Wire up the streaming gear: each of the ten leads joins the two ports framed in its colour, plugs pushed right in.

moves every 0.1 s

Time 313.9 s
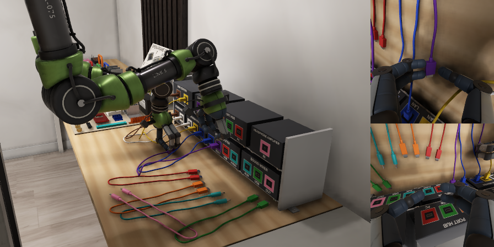C522 R525595470506595531455475586027t500478629i512522631m488522631e444551418 L491629516527590465448544573021t500519630i512481632m488481631e402550513

L501503496518500512500i500502498m500501499
L501504497520500514500m500501500
L501504498521500514500
L500505499519499513500
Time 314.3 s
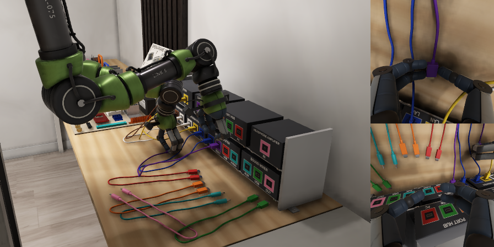C522 R525595470506595531455475586027t500478629i512522631m488522631e444551418 L491631516512598486443518580019t500519629i512483630m488482631e411548511

L500505500516499511500
L499504500511500508500
hold
Li500499500
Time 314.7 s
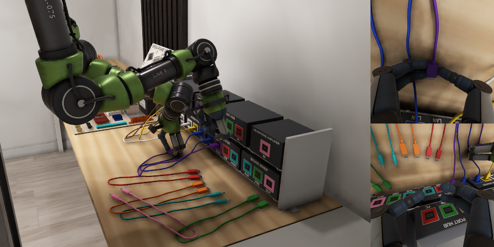C522 R525595470506595531455475586027t500478629i512522631m488522631e444551418 L491632516502600502442500581018t500518629i512483630m488482631e420546509

hold
hold
Li500505500
hold
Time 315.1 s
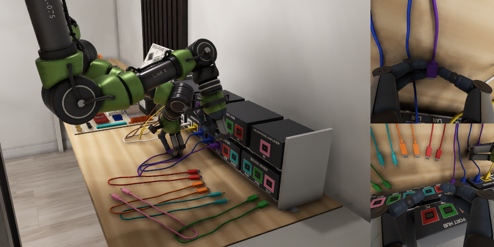C522 R525595470506595531455475586027t500478629i512522631m488522631e444551418 L491632516501600502442499581018t500518629i512483631m488482631e420546509

hold
Lt500495498i500503498m500504498
Lt500490495i500506496m500508497
Lt500485491i500510494m500511495
